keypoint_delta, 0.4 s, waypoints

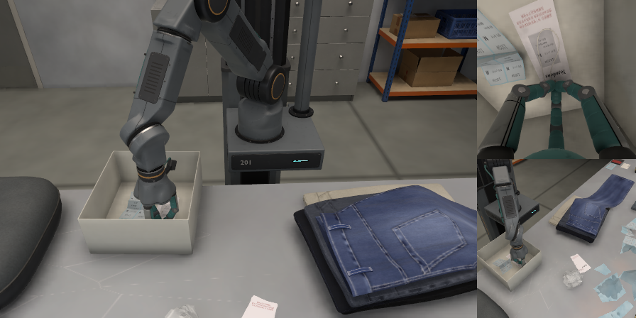R -193 642 627, 0 100 0, 68 0 -74, 0, tips 0 -10 145, 5 2 145, -8 4 145. Camera 664, 0 58 81, 100 0 0

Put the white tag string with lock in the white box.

R500498501480499521519499479t500480501i520513501m482511501
